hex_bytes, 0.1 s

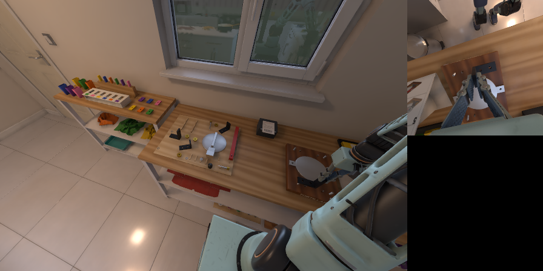R 544 586 259, 0 100 0, -93 0 36, 9. Base. Camera 730, 0 75 66, 100 0 0

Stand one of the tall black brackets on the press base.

80580B8217FD7F3800FFF800800800
